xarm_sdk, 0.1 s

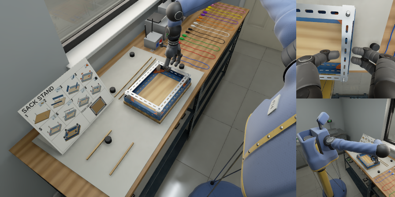R 591 -519 105, -2 0 -100, -26 -96 0, 31, tips 0 -28 159, 15 26 160, -15 26 160. Base. Camera 369 443 987, 24 -59 -77, -94 -35 -2
arm.set_servo_cartesian([591.3, -519.4, 104.9, 179.9, 1.0, -15.3])
arm.set_gripper_position(172)
arm.move_thumb(0.0, -27.6, 158.6)
arm.move_index(15.2, 25.8, 159.9)
arm.move_middle(-15.2, 25.8, 160.2)
base.move(0.0, 0.0, 0.0)

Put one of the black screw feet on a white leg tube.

arm.set_servo_cartesian([597.3, -522.2, 126.2, 180.0, 1.1, -16.3])
arm.set_gripper_position(221)
arm.move_thumb(0.0, -31.4, 158.6)
arm.move_index(15.2, 30.2, 159.9)
arm.move_middle(-15.2, 30.2, 160.2)
